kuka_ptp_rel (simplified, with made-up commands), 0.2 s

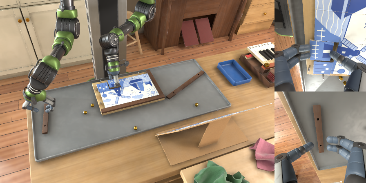R joints 24 15 83 -37 -87 -107, 509 -477 830, 0 3 -100, 15 99 4, 30, tips 0 -24 129, 12 23 130, -12 23 131. L joints -53 3 91 -33 -70 -123, 396 -104 792, 0 -1 -100, 100 -2 0, 45, tips 0 31 129, 12 -31 131, -12 -31 131. Torso joints 657. Base. Camera 1275 -333 1704, -63 26 -73, 35 94 4

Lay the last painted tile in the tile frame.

L: PTP_REL {A1 -0.11, A2 -0.06, A3 0.04, A4 -0.34, A5 0.08, A6 0.14}
L: GRIP(30.0)
L: SET_thumb({thumb_x 0.0, thumb_y 5.2, thumb_z 2.0})
L: SET_index({index_x 0.0, index_y -4.7, index_z 1.5})
L: SET_middle({middle_x 0.0, middle_y -4.4, middle_z 1.0})
